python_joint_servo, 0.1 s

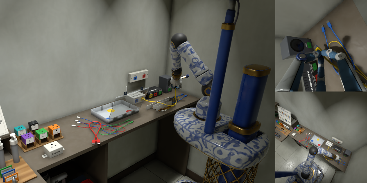R joints -17 41 -44 119 -1 -4 -136, 537 -261 903, 40 -53 -75, -45 60 -66, 1, tips 0 -7 145, 8 4 145, -9 5 146. Torso joints 531. Base. Camera -658 1169 1556, 71 -61 -36, -64 -77 5
arm.servo_j([-0.302, 0.719, -0.763, 2.078, -0.016, -0.076, -2.373])
arm.gripper.move(0.001)
arm.move_thumb(0.000, -0.007, 0.145)
arm.move_index(0.008, 0.004, 0.145)
arm.move_middle(-0.009, 0.005, 0.146)
torso.move(0.531)
base.move(0.000, 0.000, 0.000)

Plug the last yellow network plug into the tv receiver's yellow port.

arm.servo_j([-0.471, 0.637, -0.875, 2.150, -0.023, -0.045, -2.371])
arm.gripper.move(0.000)
arm.move_thumb(0.000, -0.005, 0.144)
arm.move_index(0.003, 0.002, 0.143)
arm.move_middle(-0.004, 0.002, 0.142)
